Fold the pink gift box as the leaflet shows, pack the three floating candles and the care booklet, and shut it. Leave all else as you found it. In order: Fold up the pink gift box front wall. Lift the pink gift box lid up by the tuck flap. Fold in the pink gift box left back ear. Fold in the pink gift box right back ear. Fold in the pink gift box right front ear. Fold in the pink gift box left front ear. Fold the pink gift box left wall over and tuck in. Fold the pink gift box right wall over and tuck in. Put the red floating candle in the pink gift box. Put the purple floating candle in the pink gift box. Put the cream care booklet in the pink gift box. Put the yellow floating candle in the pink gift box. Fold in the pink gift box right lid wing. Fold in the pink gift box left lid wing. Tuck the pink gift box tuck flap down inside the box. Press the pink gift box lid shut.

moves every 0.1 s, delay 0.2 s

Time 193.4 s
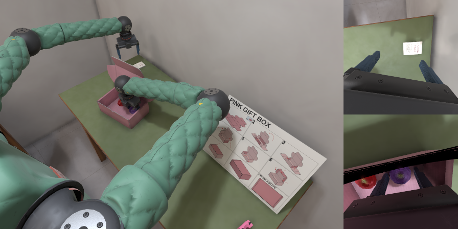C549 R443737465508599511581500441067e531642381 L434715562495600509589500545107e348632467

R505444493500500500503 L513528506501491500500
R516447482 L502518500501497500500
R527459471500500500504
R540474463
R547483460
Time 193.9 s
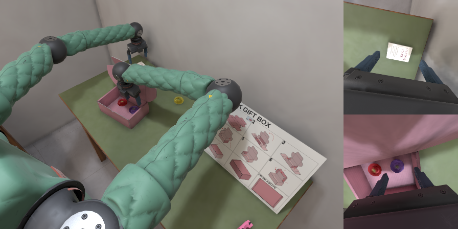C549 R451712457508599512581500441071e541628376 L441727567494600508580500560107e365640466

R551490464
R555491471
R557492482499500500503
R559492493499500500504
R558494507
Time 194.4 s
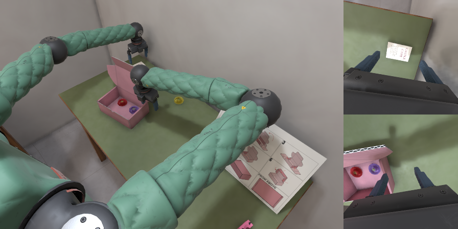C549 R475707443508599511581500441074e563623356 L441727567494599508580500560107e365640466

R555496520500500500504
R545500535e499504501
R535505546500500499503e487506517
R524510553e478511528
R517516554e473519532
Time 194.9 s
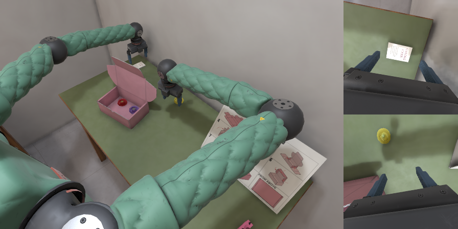C549 R500707455508599511581500442082e568622349 L441727567494599508580500560107e365640466

R511525551501500500500e470524533
R507534545
R503536529 L500497497
R500534515
R500520504
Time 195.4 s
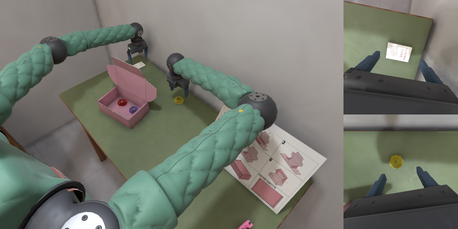C549 R506721479508599510581500442082e556631362 L441727567494599508580500560107e365640466

R499507500
R500499499
hold
hold
hold
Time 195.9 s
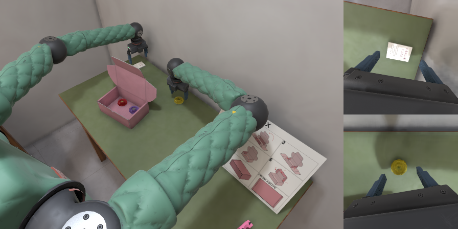C549 R506727480508599511581500442082e554634364 L441727567494599508580500560107e365640466

R500498499
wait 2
R499511502500500500497 L497510497501499501496
R498525505 L495524496
R497532504 L495531496500499500500
R499525501501500500497 L497525497500499500497
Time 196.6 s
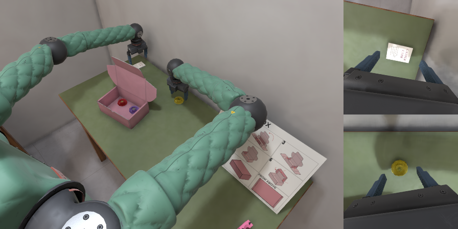C549 R506732481508599511581500442080e552637365 L440732567493599509579500561103e365643465

R500514499 L499514496e529514493
R500503497501500500497 L500502496501500500497
R500498498
R500498498500500500497
L500497498500500500497
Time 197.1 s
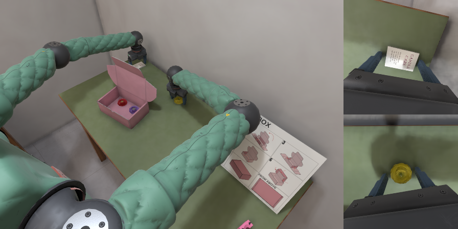C549 R505739482508599512581500442074e551641366 L439739566493599509579500561097e366646465

R500499499500500500497
L500498498500500500497
R500498499500500500497 L500497498
L500497498500500500497
R500498498500500500497
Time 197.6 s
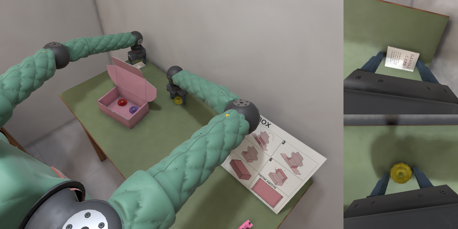C549 R505739482508599511581500441065e551641366 L439740566494599509579500561088e367646465

L500497498500500500497
R501498499500500500497
L500497498500500500497
R500498499500500500497
L500497497500500501497
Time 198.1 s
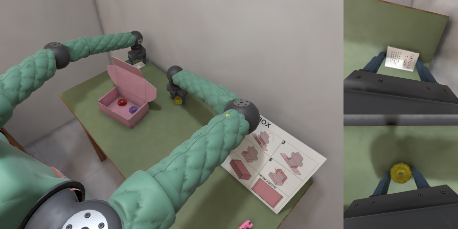C549 R505739482508599511581500441059e551641366 L439740567494599508579500561082e367646465

R500498498500500500497
L500497498501500500497
R500499498500500500497 L499497498
R500499499
R500498499500500500497
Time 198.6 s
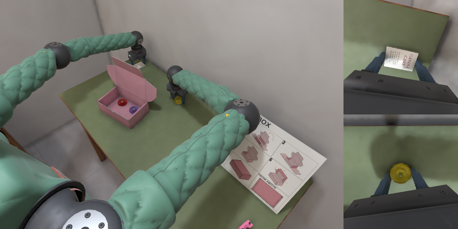C549 R505739482508599511581500441054e551641366 L439740566493599509579500561080e367646465

R500498499501500500497
R500498498501500500497
hold
R501498499500500500497
hold
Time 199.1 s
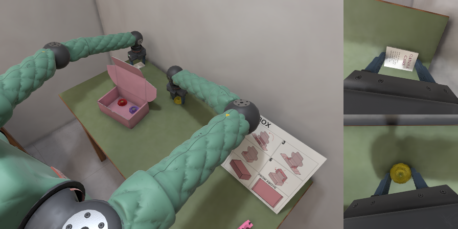C549 R505739482508599512581500441054e551641366 L439740566493599509579500561080e367646465

R500496498
R501484495
R503470491
R507459478
R508455464
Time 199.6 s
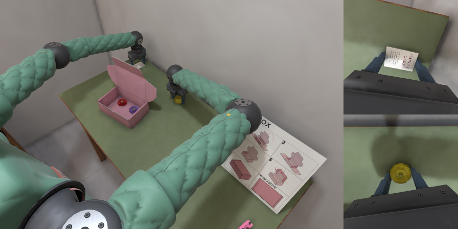C549 R506734481508599511581500441054e553638364 L439740566493599509579500561080e367646465

R505456454
R497458451
R486463449
R476467450e514483483
R464474454
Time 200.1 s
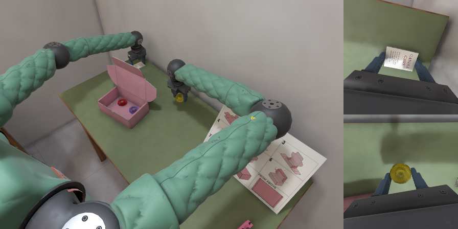C549 R505713459508599512581500442054e568625349 L439739566493599509579500561080e367646465

R455480460
R446490471
R441498481
R437503492
R436506501
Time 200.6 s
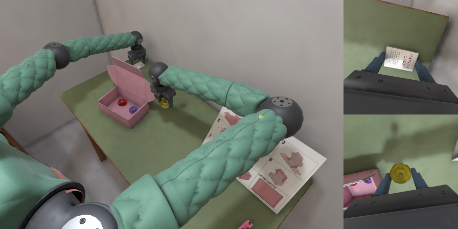C549 R482705443508599512581500441054e566621351 L439739566493599509579500561080e367646465

R438507508
R438509512e456513543
R440513514
R445520514
R456533510
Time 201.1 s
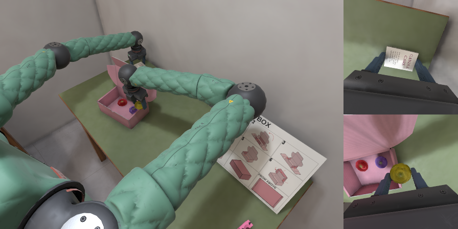C549 R450710448508599511581500441054e547626372 L439740566493599509579500561080e367646465

R469544507
R485551503
R495549500 L500495497
R501536498 L498483495
R500521498 L494469492
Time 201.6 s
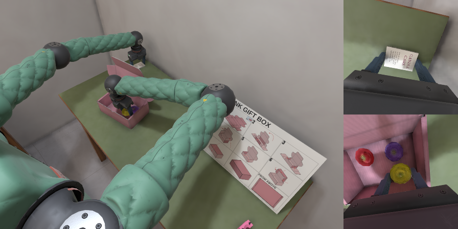C549 R436732452508599511581500441054e533640380 L439739566493599509579500561080e367646465

R500507498 L483460482
R500501498500500500513 L471459470e452481504
L461461463499501500500e441480500
R500498499 L458466459499502500500e441483496
L457473459499503500500e444488492
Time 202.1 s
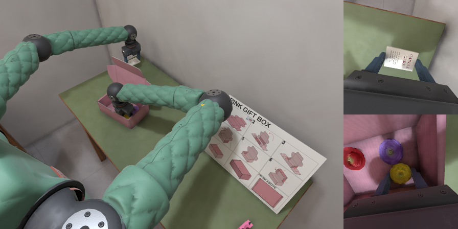C549 R436738452508599511581500441067e532644380 L426721554493599510580499560080e340634467

R501497499 L455475459499504500500e443490488
R500485499500501501500 L453477458499504500500e445490486
R497469499500504501497 L454479457499505501500
R493454498499513503500 L454481454499507501500
R490448494497523504500 L457484451499510500500
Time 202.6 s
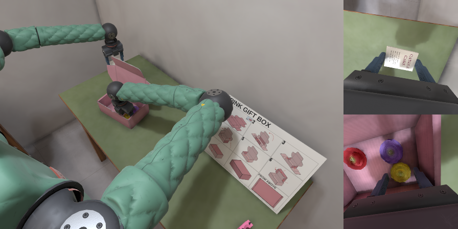C549 R436733452508599511580501440067e534641380 L405710536494599510583499555080e306626459

R497445489496528505497 L460488447499513500500e451495475
R509444484496530506500 L466493443499516500500e456495475
R521446480496530507500 L482497440499521501500
R527447479496530507497 L497501437499527501500
R532450483496529506500 L515504439499531500500
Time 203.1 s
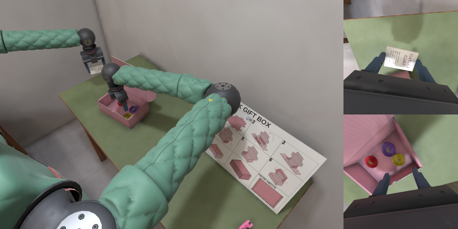C549 R437705446501600503543502410061e542633375 L387706509497599511595500532080e279623446

R535452490495530506497 L528506442499533500500e505505503
R538457502495531506500 L539506447500533500500e518504512
R541462513496531506497 L544507450500532500500e525503517
R544469523496530506500e515493485 L545511453499531500500
R546476530496530506497e511494489 L545517455499530500500
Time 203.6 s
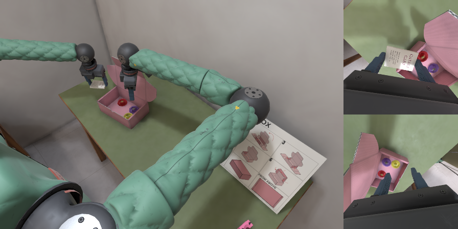C549 R455683444490600498491497400052e556626363 L401709481502599511597500477080e280624446

R543490532496529506500 L538530462500525500500
R535504529497527505497 L527543472500518500500
R524515522498521504500 L515549484500510500500e524520511
R514522513499514502500 L505551493
R505518504500506501500 L500539498
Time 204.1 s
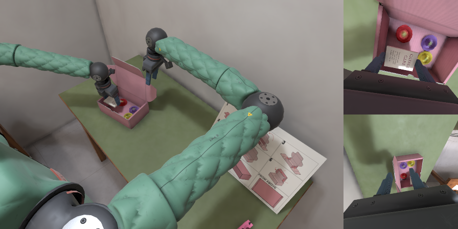C549 R474680459480598499447488416046e561627357 L417726465506599509582501442080e294632454

R501506500 L499524499
R500499499500500500500 L501508499
L501502498500500500512
hold
R501499498
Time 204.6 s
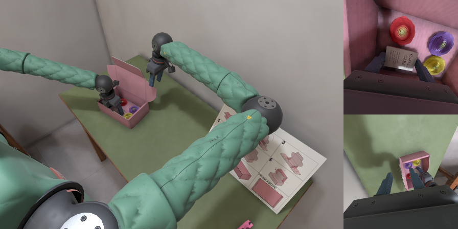C549 R476685460479598499442487420046e561629357 L417739465506599509581500442080e297637454

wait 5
L500498499
hold
L501497498
hold
hold
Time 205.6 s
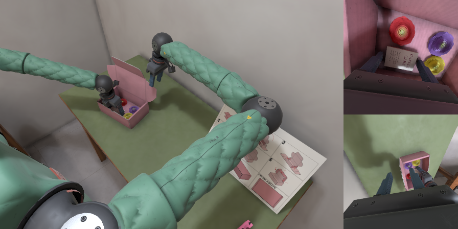C549 R476685460479598499442487419046e561629357 L417738465506599509581500442092e296637454

hold
L501483498500502499500
L502467498500504499497
L505455498500511498500e495483500
L506452499499519497497e496480500
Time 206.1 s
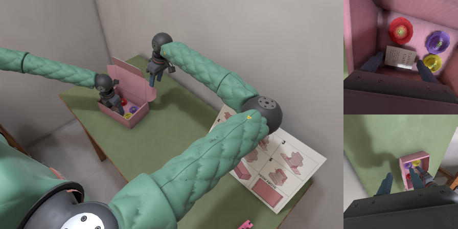C549 R476685460479598499442487419046e561629357 L418732464507599509580499440090e295635454

L500449507498526495497e487479495
L491447515498530494497e480480490
L484448521498530494497
L481449523498530494497
L481450527498531494497
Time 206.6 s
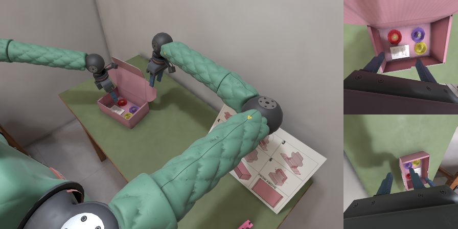C549 R476685460479598499442487419046e561629357 L416707470518598500546492412083e284624449

L483453529499531495497
L487457535499531495497
L490460541498532494497e510491508
L495467547498531494497
L498474549499530494497
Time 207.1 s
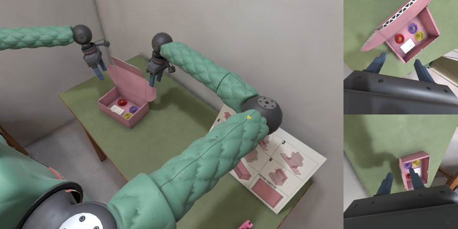C549 R476685460479598499442487420046e561629357 L408685487524596485492486401075e279618446

L501487542499529495497
L502499534499527495497
L503514520499521497497
L502521509500513498497e522510512
L502515501501506499497e515506508
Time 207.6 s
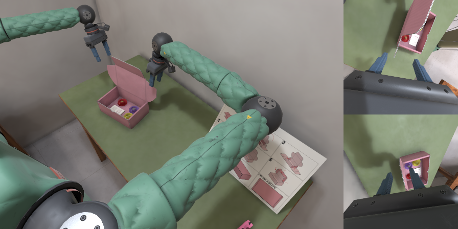C549 R476685460479598499442487419046e561629357 L408681507522593471447486416068e290619452

L500505499501502499497
L500499498501500500497
L500499498500500500497
L500498499500500500497
L500499499500500500497
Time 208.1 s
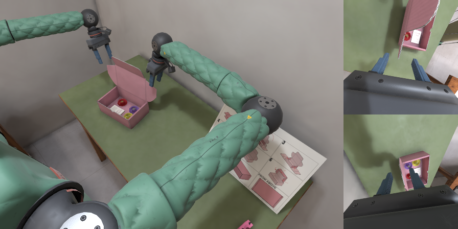C549 R476685460479598500442487419046e561629357 L408685508521593470442487419060e291620453

L500498499500500500497
L501498498500500500497
L501498498500500500497
L500498498501500500497
L500498498501500500497
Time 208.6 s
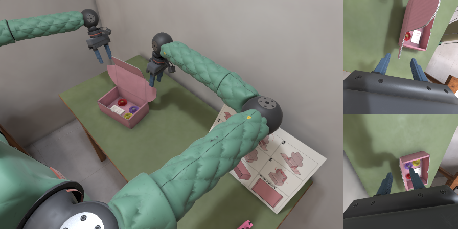C549 R476685460479598499442487419046e561629357 L409685508522593470442487420053e292621453

R500498499500500500497 L500498498500500500497
R499507499 L503507497499500501497
R497521498500499501500 L506520494500501501497
R495531498500499501497 L509529491500502501497
R494532498 L509530489500501501497
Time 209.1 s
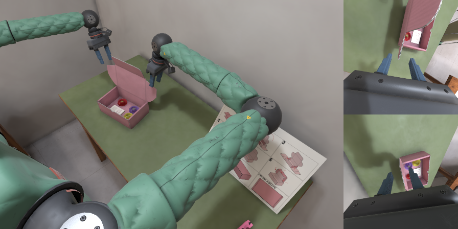C549 R475689460478598499443487419043e561631357 L409689507521593470442487420045e293622454

R494524498500499500497 L506522491500501501497e513509506
L502509495500500500497e510503505
R499499498501500500497 L500499497500500500497
L500497498500500500497
R500498498500500500496 L501497499501500500497
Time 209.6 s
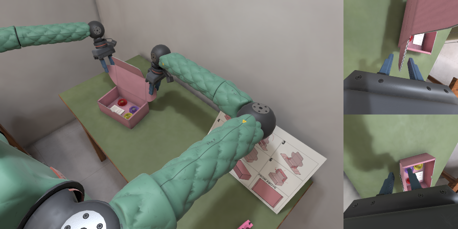C549 R473699460478598499444486419034e560637358 L412699504519593469441486421038e294624455

L501499499500500500497
R501499499500500500497 L500499499500500500497
L500498499500500500497
R500498498500500500497 L500497499500500500497
L500497498500500500497
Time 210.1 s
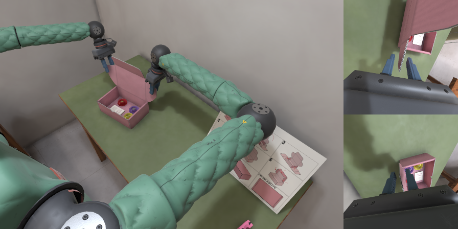C549 R473699460478598499443486419027e560637357 L412699504519593469441486421030e294625455

R500498499500500500497 L500498498500500500497
L500499498501500500497
R500499499501500501497 L501498499501500500497
R500499498 L501498499500500500497
R501498498500500500497 L501498499500500500497
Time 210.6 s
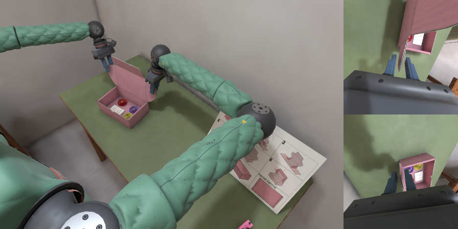C549 R473699460478597499444486419018e560637358 L412699504520593469441486421023e294625454

L500498498500500500497
R500498499500500500497 L500498498500500500497
L500498498500500500497
R500499498500500500497 L500498499500500500497
L500498499500500500497
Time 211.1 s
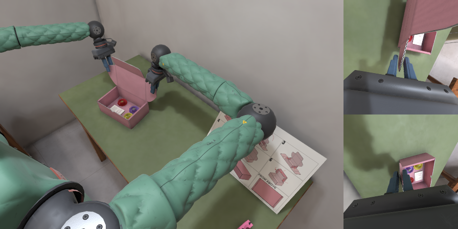C549 R473699460478597499444486419012e560637357 L412699504520593469441486421015e294625455

R500499498500500500497 L500498499500500500497
L500498498500500500497
L500498498500500500497
hold
L501498499501500500497
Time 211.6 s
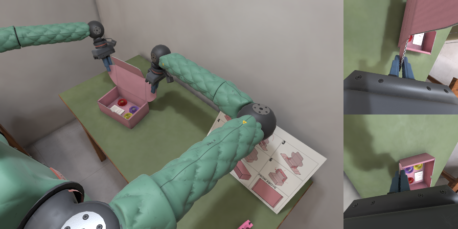C549 R473699460478597499444486419003e560637357 L412699504520593469441486421006e294625454

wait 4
L500498498500500501506
hold
R498498496500509499500 L498498494501491501500
R493497490501523496500 L495497489504477501500
R488496486501534494500 L493497483506467501500
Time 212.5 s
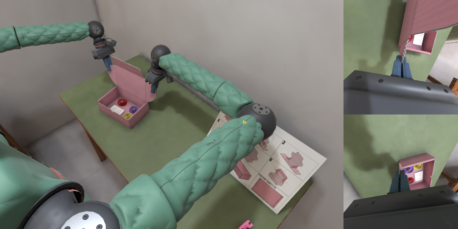C549 R473699460478597499443486419003e560637357 L412699504520593469441486420002e293625454

R485497486501537494500 L493497481506464501500e476496486
R485498489501537495500 L496497481505464501500e482494489
R485498491502537496500 L499498482504463501500
R484500493502537496500 L501500482504463500500
R484499495502537496500 L502499482504463500500
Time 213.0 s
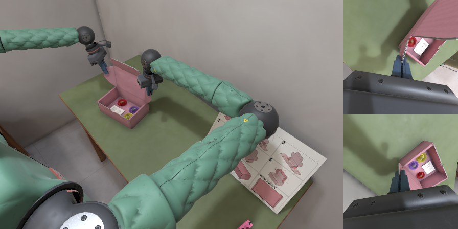C549 R467698454490599511407494465003e560634358 L409698497530595493496494400002e279622446

R482500496502537496500 L504499482504463499500
R483500498503536497500 L505499482503464498500
R484500499503535497500 L507500484503466498500e509503506
R485501500504533498500 L508501485503468497500e512503508
R487501501505528497500 L507501487504472496500e510504507
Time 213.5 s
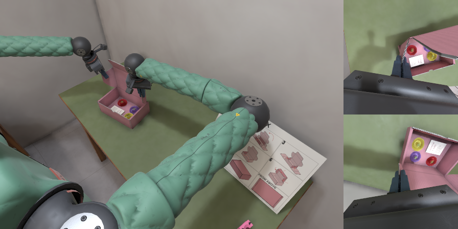C549 R458698453505598517404500528003e553635365 L410698488528594519558500418002e275623443

R488503500506525497500 L506502487505475495500e509507506
R489503498509518495500 L502504488507482493500
R490507493513511493500 L498507488511489490500
R490510489517504489500 L493510487516496488500
R491514485520499485500 L490514486520501487500
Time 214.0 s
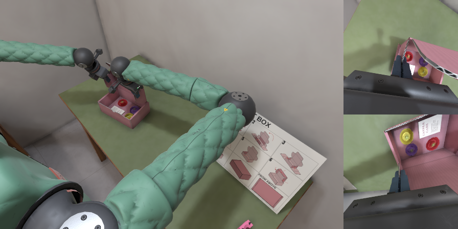C549 R452700453519595523425499566003e546636371 L412700483524589539586499450002e275625443

R493515485520496484500e486500511 L490516487521504487500
R495516486519495484500e484501512 L491518488521505488500
R496516489518496484500e480496516 L493518491520504489500
R497517491517497485500e474487521 L494518492519503490500
R498513494514499488500e472482522 L495515494515502491500
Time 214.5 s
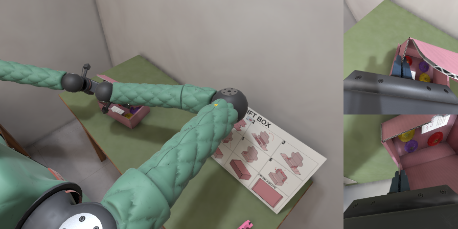C549 R448708447540575553422497563003e540636376 L407707477544562565584496446002e264633433

R498509496511500492500e477484518 L497511495511501493500
R499504497507500495500e483492512 L498507496506500496500
R500501498e491497506 L500503497
R501499498
L501500498500501501500
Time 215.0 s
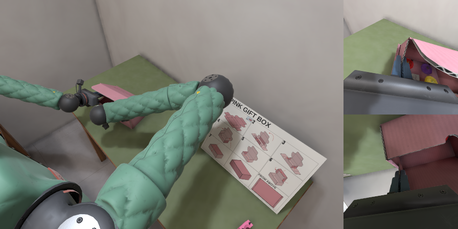C549 R447714445549556567420497560003e531629384 L405713475552541575583497444002e262639431

hold
hold
hold
L500500499499500500516
hold
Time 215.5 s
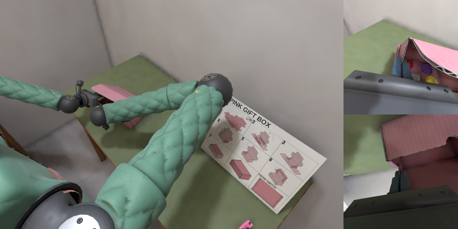C549 R447714445549556567420497560003e531629384 L406713475552541575583497444002e262638431

hold
hold
L495495492
L487488480
L476481475496501503497
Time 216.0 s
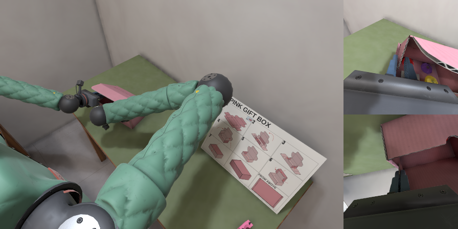C549 R447714445549556567420498560003e531629384 L405713474552541574583497444018e262638430

L466476480489502507500
L464474488484503510497
L470474493483503511500
L477475497482503511497
L483477497482502511500
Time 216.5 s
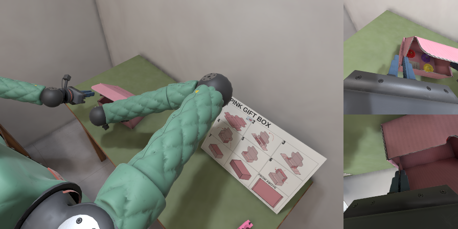C549 R447714445549556567420498560003e531629384 L390702466548561563581496442013e246625415

L490474495481501512497
L496472493481501514500
L506470490480501515497
L523469485478500517500
L540471480478500518500e559501567
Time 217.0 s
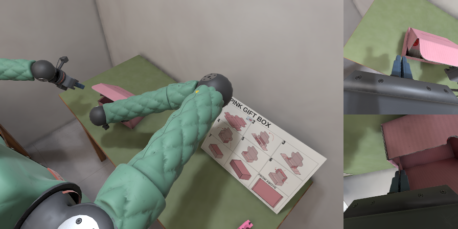C549 R447714445549556567420498560003e531629383 L385690464533587538581495441000e246621415

Re497502502 L552479478481500518500e572498572
L556488478484500516500
L558502478486500513500
L552514480488500510500
L536524486492500506500e549510529
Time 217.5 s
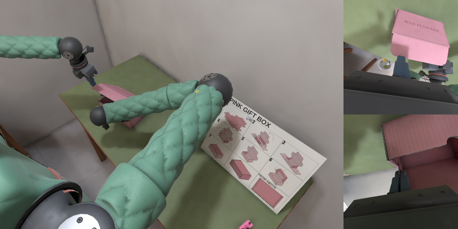C549 R447714445549556567420498560003e531629384 L409682454506600508581500442000e280622447

R499498498501500500516 L519526492496500503500
L506516496
L501505497
hold
R499496495e498495502
